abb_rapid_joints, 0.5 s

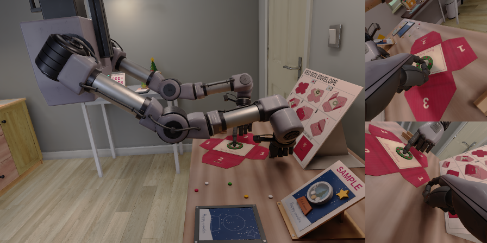R joints 46 1 52 39 -84 -72, 653 -172 4, 5 5 -100, 31 95 7, 0, tips 33 78 95, 26 110 121, 5 40 64, -11 38 59, -27 36 55. L joints 51 -14 45 22 -103 -95, 587 64 15, 1 11 -99, 36 93 10, 0, tips 33 -78 94, 27 -116 119, 5 -40 64, -11 -37 59, -27 -36 55. Torso joints 491. Base. Camera 315 -911 456, 3 94 -33, 99 -7 -10
T_ROB_R: MoveAbsJ [46.0,1.5,52.3,39.4,-83.9,-72.4], vmax, fine, tool0;
T_ROB_R: g_MoveTo 0.0;
T_ROB_R: Set_thumb [32.9,78.2,94.6];
T_ROB_R: Set_index [26.5,110.3,120.9];
T_ROB_R: Set_middle [5.0,40.4,64.2];
T_ROB_R: Set_ring [-11.2,37.7,58.8];
T_ROB_R: Set_little [-26.7,35.7,54.5];
T_ROB_L: MoveAbsJ [50.7,-13.9,45.2,22.2,-102.8,-95.0], vmax, fine, tool0;
T_ROB_L: g_MoveTo 0.0;
T_ROB_L: Set_thumb [33.0,-78.0,94.3];
T_ROB_L: Set_index [27.1,-116.2,118.9];
T_ROB_L: Set_middle [5.0,-40.1,64.0];
T_ROB_L: Set_ring [-11.2,-37.3,58.7];
T_ROB_L: Set_little [-26.9,-36.4,54.6];
Set_torso [490.6];
Set_base [0.0,0.0,0.0];

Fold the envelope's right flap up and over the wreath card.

T_ROB_R: MoveAbsJ [45.5,1.4,53.1,39.2,-84.2,-72.1], vmax, fine, tool0;
T_ROB_R: g_MoveTo 0.2;
T_ROB_R: Set_thumb [33.1,78.1,94.5];
T_ROB_R: Set_index [26.4,109.7,121.3];
T_ROB_R: Set_middle [5.0,40.4,64.1];
T_ROB_R: Set_ring [-11.0,37.7,58.7];
T_ROB_R: Set_little [-26.6,35.6,54.8];
T_ROB_L: MoveAbsJ [49.4,-13.9,45.1,20.7,-101.8,-95.8], vmax, fine, tool0;
T_ROB_L: Set_thumb [33.1,-78.1,94.3];
T_ROB_L: Set_index [25.9,-105.6,122.8];
T_ROB_L: Set_middle [5.0,-39.7,64.5];
T_ROB_L: Set_ring [-10.8,-36.7,59.4];
T_ROB_L: Set_little [-26.6,-36.5,54.5];
Set_torso [489.7];
Set_base [-0.2,-0.1,0.0];
